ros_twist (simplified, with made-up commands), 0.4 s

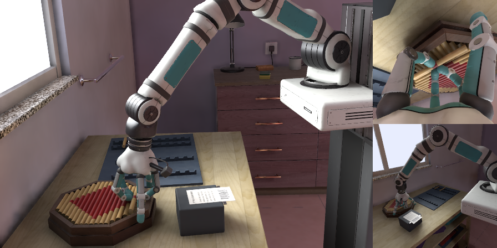R 674 213 51, 17 -3 -98, 97 -16 17, 10, tips 0 -13 132, 95 -31 142, 7 11 133, -7 11 132, -95 -31 142. Base. Camera 649 1249 588, -11 -94 -31, -99 13 -4

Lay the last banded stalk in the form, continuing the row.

twist: {linear: {x: 0.011, y: -0.002, z: -0.004}, angular: {x: 0.00, y: 0.00, z: 0.00}}
gripper: {position: 0.014}
thumb: {thumb_x: 0.000, thumb_y: -0.006, thumb_z: 0.001}
index: {index_x: 0.000, index_y: 0.000, index_z: 0.000}
middle: {middle_x: 0.003, middle_y: 0.009, middle_z: 0.002}
ring: {ring_x: -0.003, ring_y: 0.009, ring_z: 0.002}
little: {little_x: 0.000, little_y: 0.000, little_z: 0.000}
cmd_vel: {linear: {x: 0.000, y: 0.000}, angular: {z: 0.000}}
